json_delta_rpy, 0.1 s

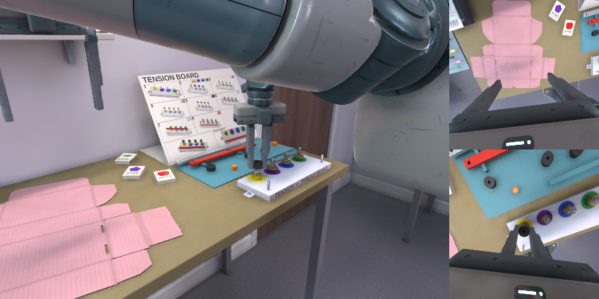R 436 22 62, 0 0 -100, -42 -91 0, 28. L 471 473 271, 0 0 -100, 0 -100 0, 128. Base. Camera -106 539 380, 75 -56 -35, -60 -80 0

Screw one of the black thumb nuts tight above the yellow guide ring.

{"right": {"rotation": {"roll": 0.0, "pitch": 0.0, "yaw": -11.9}, "grip": 0.00}}
